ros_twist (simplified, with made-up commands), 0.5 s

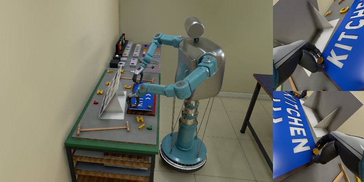R 434 -260 898, 2 1 -100, 92 38 3, 36, tips 15 21 124, 24 72 125, 7 72 125. L 548 114 896, 2 -2 -100, -75 66 -3, 35, tips 15 -21 124, 24 -72 125, 6 -72 125. Base. Camera 811 1461 1820, -18 -85 -50, -98 19 2

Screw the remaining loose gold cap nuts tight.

right_twist: {linear: {x: 0.000, y: -0.001, z: 0.001}, angular: {x: 0.00, y: 0.00, z: 0.94}}
right_gripper: {position: 0.036}
right_thumb: {thumb_x: 0.000, thumb_y: 0.000, thumb_z: 0.000}
right_index: {index_x: 0.000, index_y: 0.000, index_z: 0.000}
right_middle: {middle_x: 0.000, middle_y: 0.000, middle_z: 0.000}
left_twist: {linear: {x: 0.001, y: -0.001, z: 0.001}, angular: {x: 0.00, y: -0.01, z: 0.85}}
left_gripper: {position: 0.035}
left_thumb: {thumb_x: 0.000, thumb_y: 0.000, thumb_z: 0.000}
left_index: {index_x: 0.000, index_y: 0.000, index_z: 0.000}
left_middle: {middle_x: 0.000, middle_y: 0.000, middle_z: 0.000}
cmd_vel: {linear: {x: 0.000, y: 0.000}, angular: {z: 0.000}}
